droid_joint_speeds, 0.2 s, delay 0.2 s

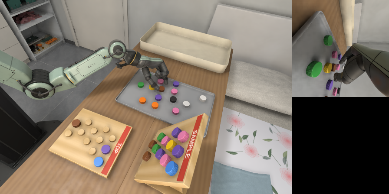R joints -46 25 87 -26 -59 -33, 654 432 40, 69 -31 -65, 43 90 3, 23, tips 20 27 148, 20 86 150, 8 52 89, -13 49 80. Torso joints 492. Base. Camera 768 -104 574, -21 61 -76, 92 39 5

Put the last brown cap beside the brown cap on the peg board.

[0.00, 0.00, 0.00, 0.00, 0.00, 0.00, 0.80, 0.000, 0.000, 0.000, 0.000, 0.000, 0.000, 0.000, 0.000, 0.000, 0.000, 0.000, 0.000, 0.000, 0.000, 0.000, 0.00]
